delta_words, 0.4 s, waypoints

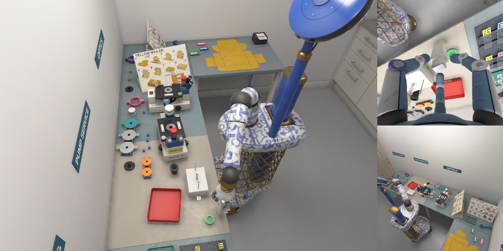R 169 1138 515, -1 100 1, -76 0 -65, 46, tips 0 -32 147, 27 16 147, -27 16 147. Base. Camera 2093, 0 75 66, 100 0 0

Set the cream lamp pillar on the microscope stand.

R down 27 tipnear 1 open 1t500500500i500500500m500500500 B500500500
